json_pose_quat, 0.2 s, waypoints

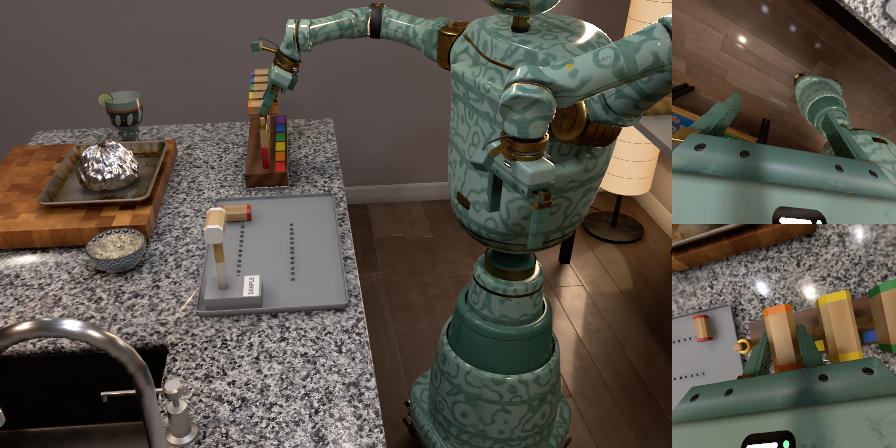R 496 -444 191, 47 -14 -87, -27 -96 0, 34. L 298 401 273, 0 0 -100, 0 -100 0, 110. Base. Camera 869 1189 837, -28 -81 -52, -94 34 -2
{"right": {"position": [0.496, -0.444, 0.191], "rotation": [0.037, 0.958, -0.133, 0.253], "gripper": 0.034}, "left": {"position": [0.298, 0.401, 0.273], "rotation": [0.000, -1.000, 0.000, 0.002], "gripper": 0.110}, "base": [0.000, 0.000, 0.000]}

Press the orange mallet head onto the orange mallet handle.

{"right": {"position": [0.497, -0.444, 0.197], "rotation": [0.037, 0.957, -0.133, 0.254], "gripper": 0.000}, "left": {"position": [0.297, 0.402, 0.273]}}
